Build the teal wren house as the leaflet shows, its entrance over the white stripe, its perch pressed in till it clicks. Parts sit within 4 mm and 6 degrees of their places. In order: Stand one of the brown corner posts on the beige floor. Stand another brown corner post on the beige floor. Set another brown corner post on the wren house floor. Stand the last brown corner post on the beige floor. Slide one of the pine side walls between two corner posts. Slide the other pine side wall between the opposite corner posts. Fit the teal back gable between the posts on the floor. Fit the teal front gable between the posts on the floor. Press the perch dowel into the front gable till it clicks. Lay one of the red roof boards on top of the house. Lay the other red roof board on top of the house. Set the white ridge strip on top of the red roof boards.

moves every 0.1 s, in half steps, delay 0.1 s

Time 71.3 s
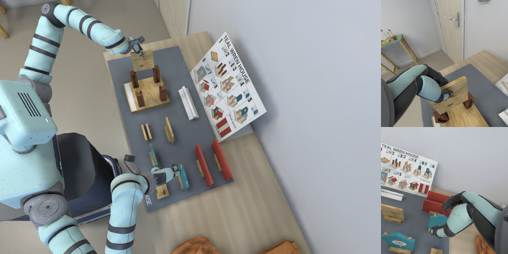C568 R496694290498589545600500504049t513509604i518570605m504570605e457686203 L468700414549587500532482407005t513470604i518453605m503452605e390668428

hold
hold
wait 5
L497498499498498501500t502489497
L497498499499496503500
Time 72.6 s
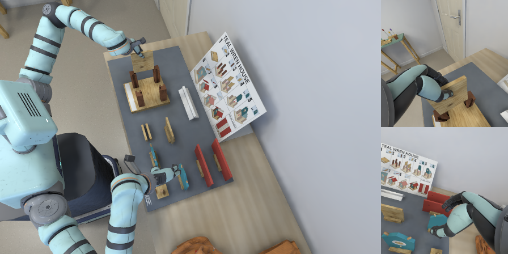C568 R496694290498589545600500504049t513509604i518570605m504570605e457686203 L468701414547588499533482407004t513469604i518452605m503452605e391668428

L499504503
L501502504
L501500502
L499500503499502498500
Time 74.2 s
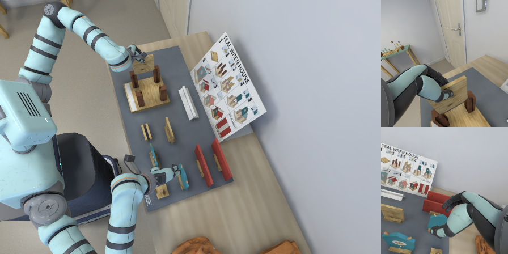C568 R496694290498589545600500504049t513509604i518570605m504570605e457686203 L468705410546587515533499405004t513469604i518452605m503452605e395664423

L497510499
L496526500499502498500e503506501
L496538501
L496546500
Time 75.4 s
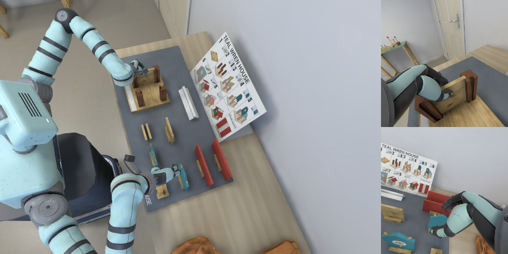C568 R496694290498589545600500504049t513509604i518570605m504570605e457686203 L468728410547587514532498405004t513469605i518452605m503452605e399673426

hold
Lt501492497i499505498
Lt500497499i500502500m500501500
Lt500501500i500499500m500499500
Lt500501500i500499500m500498500
L498498501t500502500i500498500m500498500
Lt500502500i500498500m500497500
Lt500505500i500495500m500496500
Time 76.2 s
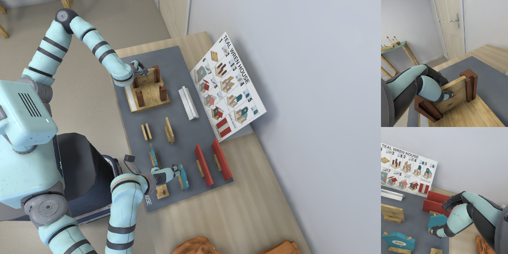C568 R496694290498589545600500504049t513509604i518570605m504570605e457686203 L468729410547587514532498405008t513471605i518450605m503450605e400673426

Li500496500
hold
hold
hold
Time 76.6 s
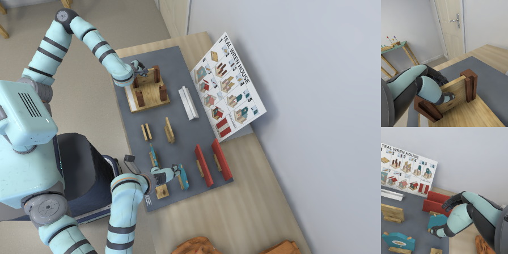C568 R496694290498589545600500504049t513509604i518570605m504570605e457686203 L468729410547587514532498405017t513476605i518446605m503446605e400673426

hold
L488480498t500502500i500498500m500498500
L481460495m500497500
L480444488500502500500t500505500i500495500m500495500
L488438481500508500500t500502500i500498500m500498500
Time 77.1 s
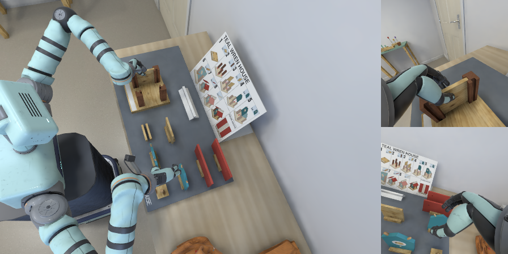C568 R496694290498589545600500504049t513509604i518570605m504570605e457686203 L466725410547587514532498405020t513477605i518444605m503444605e397671426

L505454468500520500500t500503500i500497500m500497500
L521476455500530500500t500502500i500498500
L526490451500534500500
L526494451502536499500
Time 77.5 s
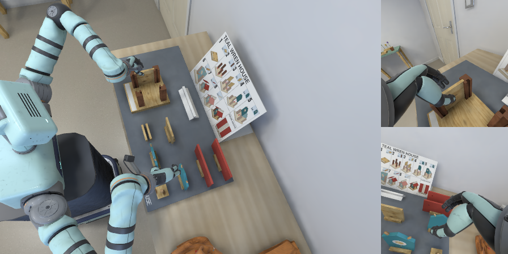C568 R496694290498589545600500504049t513509604i518570605m504570605e457686203 L467715402548587507518498402027t513480605i518441605m503441605e396667424

L526496451501536497500
L524496452499538498500
L524496452499538498500
L524496452499536498500
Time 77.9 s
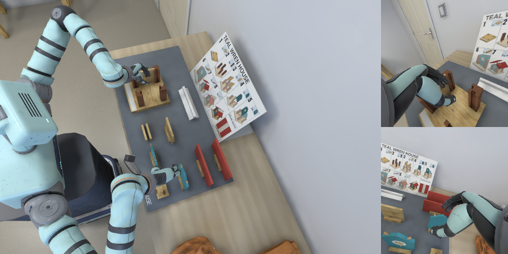C568 R496694290498589545600500504049t513509604i518570605m504570605e457686203 L473715392549587496494499400028t512481605i518440605m503440605e400668423

L527496453499536498500
L527498453500536500500
L524498452500536500500
L524496452499536498500
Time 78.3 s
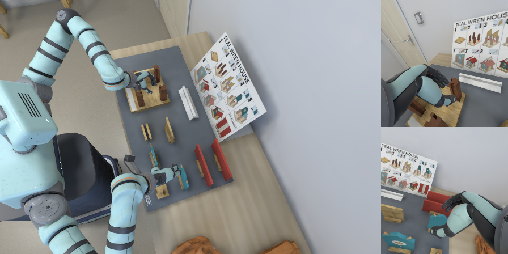C568 R496694290498589545600500504049t513509604i518570605m504570605e457686203 L480715380546587482463499407028t512481605i518440605m503440605e403670422

L527498453497536499500
L527498453497538499500
L527502453499538498500
L527502453499536498500
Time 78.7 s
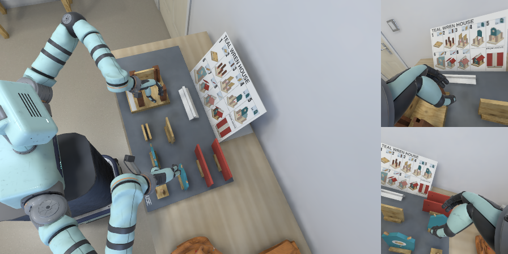C568 R496694290498589545600500504049t513509604i518570605m504570605e457686203 L486715369538587469439499421028t513481605i518440605m503440605e407673421

L527506453499536498500
L525512454499536498500
L524518456499536498500
L521524461499536498500
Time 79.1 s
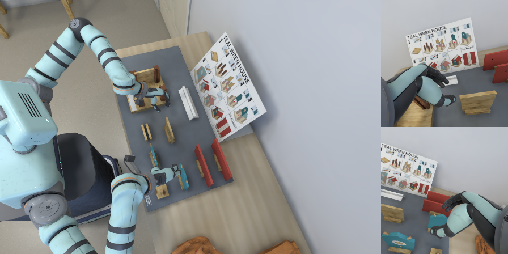C568 R496694290498589545600500504049t513509604i518570605m504570605e457686203 L492717358529587460419500441028t513481605i518440605m503440605e413677419

L517528467499532498500
L515528473497526499500
L510520483497520499500
L504512490499514498500
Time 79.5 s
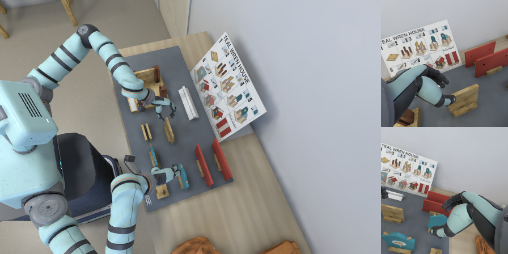C568 R496694290498589545600500504049t513509604i518570605m504570605e457686203 L497723350519587454408500462028t513481605i518440605m503440605e417683418

L500504496
hold
L498498501500500500500
hold
hold
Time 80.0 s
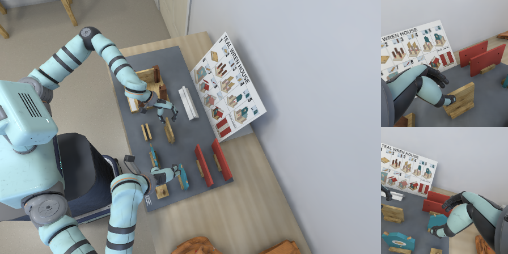C568 R496694290498589545600500504049t513509604i518570605m504570605e457686203 L498725348516587453405500468028t513481605i518440605m503440605e418685417

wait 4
L496498501
hold
hold
hold
L498508494
L499520487500502500500t500498500i500502500m500502500
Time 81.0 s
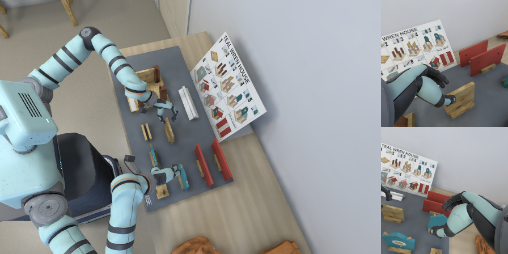C568 R496694290498589545600500504049t513509604i518570605m504570605e457686203 L498726348516587453405500468028t513481605i518440605m503440605e418685417

L502524484t500495499i500503499m501501500
L502524484t500497500i500502500m500502500
L501522487t500497500i500502500m500501500
L500516489t501495499i500504500m500502500
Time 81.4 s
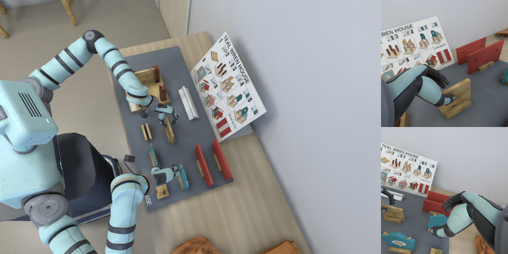C568 R496694290498589545600500504049t513509604i518570605m504570605e457686203 L499731345516587453405500469023t513478604i518442605m503441605e421688416

L499506496t500499500i500501500m500501500
L497500499t500502500m500501500
hold
Lt500497500i500504500m500505500
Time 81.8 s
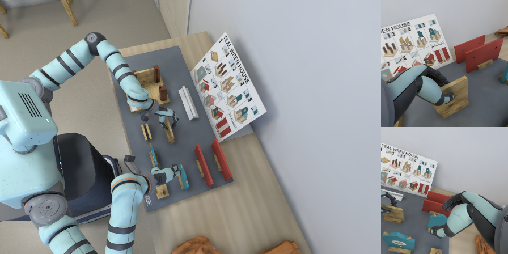C568 R496694290498589545600500504049t513509604i518570605m504570605e457686203 L499734343516587453405500468020t513476604i518444605m503443605e422690415

Lt500496500
Li500505500m500505500
Lt500497500i500505500m500505500
Lt500497500i500505500m500505500
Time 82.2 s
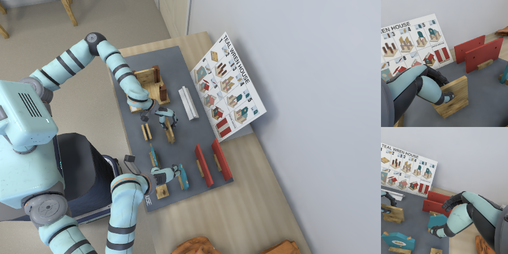C568 R496694290498589545600500504049t513509604i518570605m504570605e457686203 L499734343516587453405500468014t513474604i518448605m503448605e422690415

Lt500497500i500505500m500505500
Lt500497500i500505500m500505500
Lt500501500m500503500
Lt500496499i500502499m500500499
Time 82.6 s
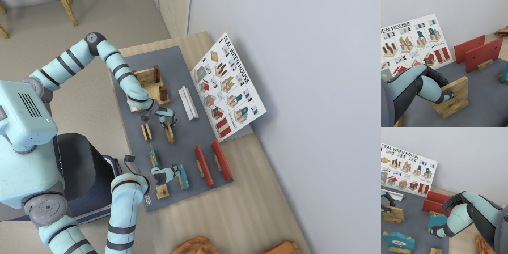C568 R496694290498589545600500504049t513509604i518570605m504570605e457686203 L499734343516587453405500468007t513472605i518453606m503453606e422690415

Lt501491498i499504498m500501499
Lt501487496i499505497m500502498
Lt501489496
Lt501489496i500508497m501504498
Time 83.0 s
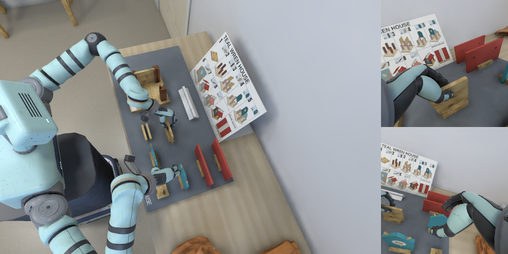C568 R496694290498589545600500504049t513509604i518570605m504570605e457686203 L499734343516587453405500468005t513471604i518454605m503453605e422690415

Lt501490497
hold
hold
L498478501
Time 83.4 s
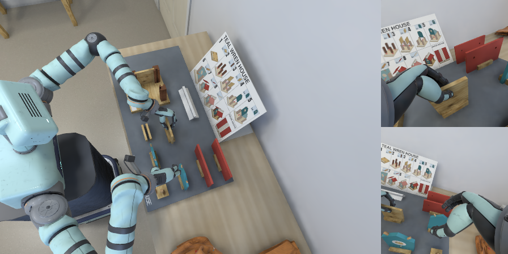C568 R496694290498589545600500504049t513509604i518570605m504570605e457686203 L499734343516587453405500468005t513471604i518454605m504453605e422690415

L496456501500498500500
L495442504498490501500
L493436505498482501500
L492436507498474501500
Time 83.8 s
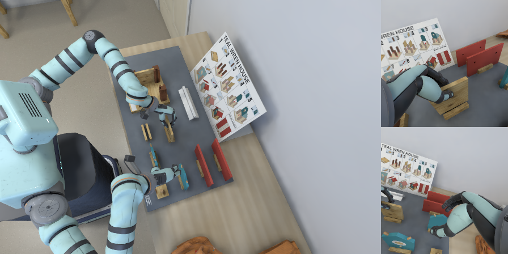C568 R496694290498589545600500504049t513509604i518570605m504570605e457686203 L499726344517586453406499465005t513471604i518454605m504453605e421685414

L492436507497466503500
L492436507497464503500
L490438508497464503500
L489442511497464503500
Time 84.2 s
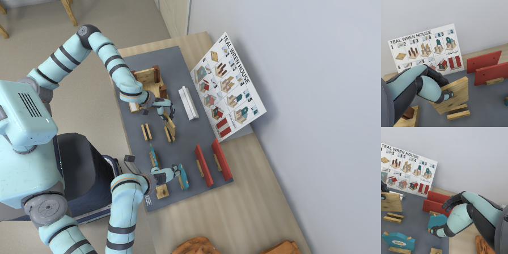C568 R496694290498589545600500504049t513509604i518570605m504570605e457686203 L498714345525586455415497447005t513471604i518454605m504453605e420675411

L489446515497464503500
L487450520497464503500
L484458524497464503500
L479464530497462503500
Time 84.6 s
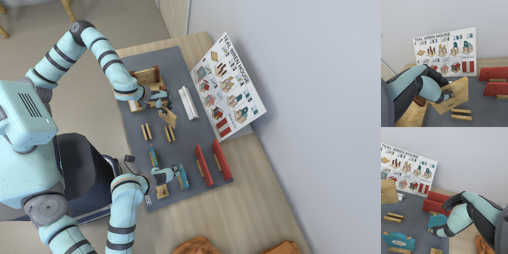C568 R496694290498589545600500504049t513509604i518570605m504570605e457686203 L496701349536585462436493424005t513471604i518454605m504453605e419666406

L477470535497462503500
L475480540497464503500
L475486544499464503500
L472492550499464503500
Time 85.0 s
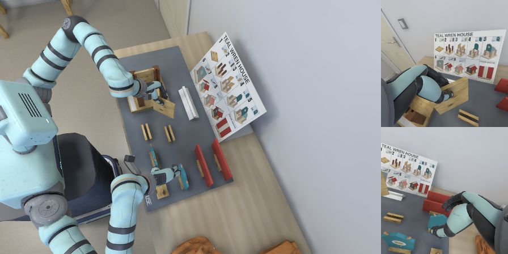C568 R496694290498589545600500504049t513509604i518570605m504570605e457686203 L492695356543585471460489409005t513471604i518454605m504453605e415660405

L469496553497464503500
L469496553497464503500
L470498555497464503500
L470498555497462503500
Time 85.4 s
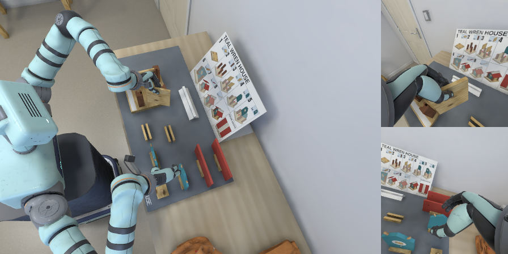C568 R496694290498589545600500504049t513509604i518570605m504570605e457686203 L486694368548586482487486402005t513471604i518454605m504453605e411657406

L468498556498462505500t502489497i499507498
L470500555498464505500
L471500552497466503500
L476508544497470503500
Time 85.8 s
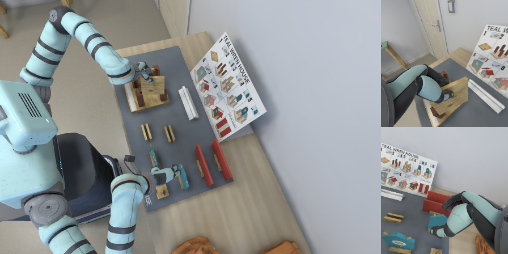C568 R496694290498589545600500504049t513509604i518570605m504570605e457686203 L480694380550586493515484403004t513471604i518454606m504453605e406655409

L481518533499478503500
L488524520501488502500
L494526507
L498516501
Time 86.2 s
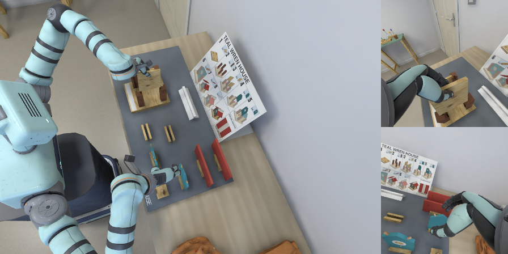C568 R496694290498589545600500504049t513509604i518570605m504570605e457686203 L476698388549587500532483407004t514471605i518454606m504453605e405656411

hold
hold
hold
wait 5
L494500500499496496500
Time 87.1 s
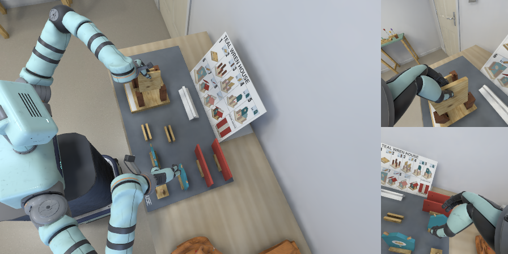C568 R496694290498589545600500504049t513509604i518570605m504570605e457686203 L476701388549587501532483407004t514471605i518454606m504453605e405657411

L494502500498494494500t502489496m499503499
hold
hold
L497502503500498500500
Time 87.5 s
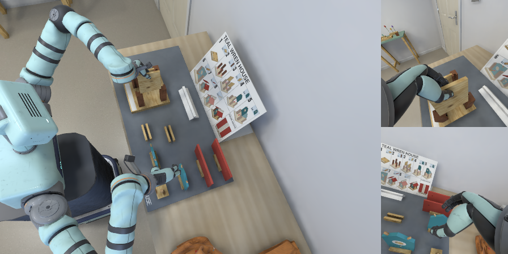C568 R496694290498589545600500504049t513509604i518570605m504570605e457686203 L476701388551586501534481408004t514470604i518454606m503453605e405657412

L495504504500496500500
L497504503500496500500
L501502504
L501500504500502500500
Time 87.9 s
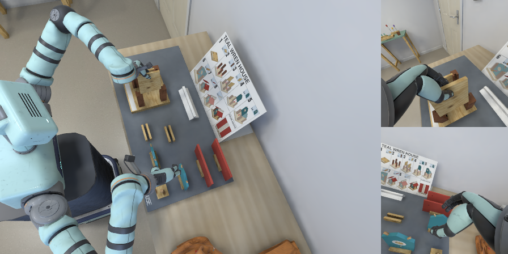C568 R496694290498589545600500504049t513509604i518570605m504570605e457686203 L476702388551586502536481409004t514470604i518454606m503453605e406658412

L499500503
L496502501502504499500
L498502501
L499500492509502501500
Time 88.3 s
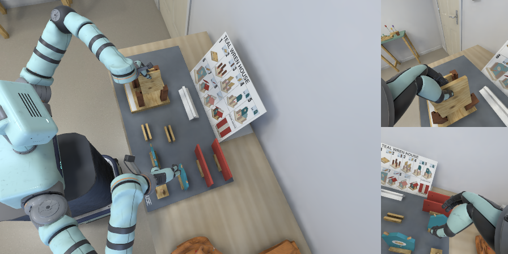C568 R496694290498589545600500504049t513509604i518570605m504570605e457686203 L476703389551586502534482408004t514470604i518453606m503453605e406658412

L499502481518500502500t500490497m501504499
L499502477522500502500
L500502478522500502500
L499504487513500501500
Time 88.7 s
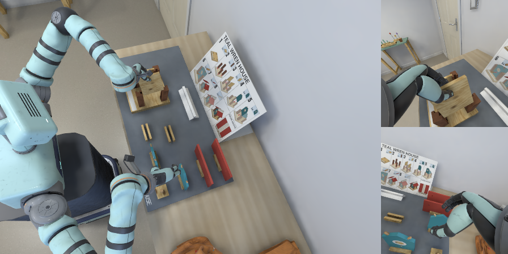C568 R496694290498589545600500504049t513509604i518570605m504570605e457686203 L476704386550586511534493406004t514470604i518453606m503453606e409655407

hold
hold
L501500504500500500500
L501500502
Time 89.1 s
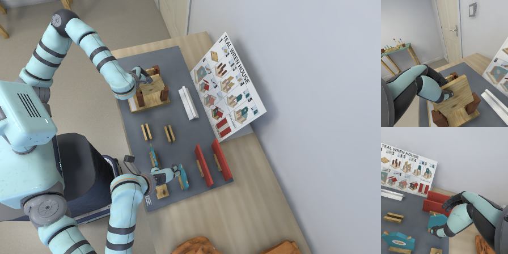C568 R496694290498589545600500504049t513509604i518570605m504570605e458686203 L476704384550585517534499406004t513470604i518453606m504453606e410654404

hold
L498498501
L499490503
L499480503
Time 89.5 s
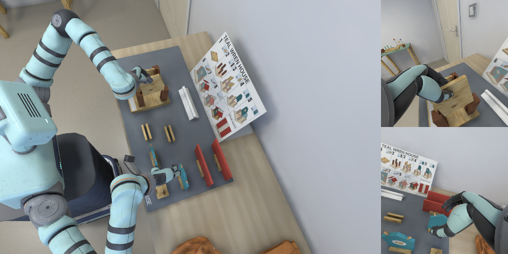C568 R496694290498589545600500504049t513509604i518570605m504570605e457686203 L476704384550585517534499406004t513470604i518453606m504453606e410654404

L497476503498500501500
L497478503497500503500
L498486507493498509500
L500494511491496514500
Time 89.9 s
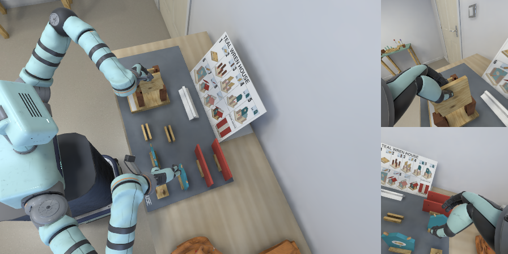C568 R496694290498589545600500504049t513509604i518570605m504570605e457686203 L476700385548586516534498406004t513470604i518453606m504453606e409652403

L501500514488496518500
L500502515488498518500
L498500512490498513500
L497498508493498509500
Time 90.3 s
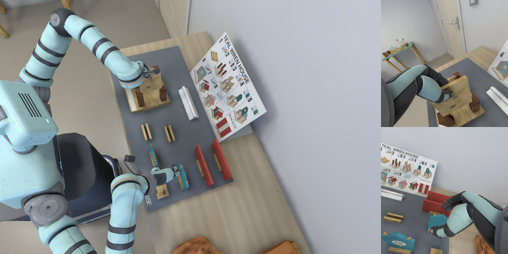C568 R496694290498589545600500504049t513509604i518570605m504570605e457686203 L477700387537593509537495407004t513470604i518453606m504453606e409653403

hold
L498496501
hold
hold
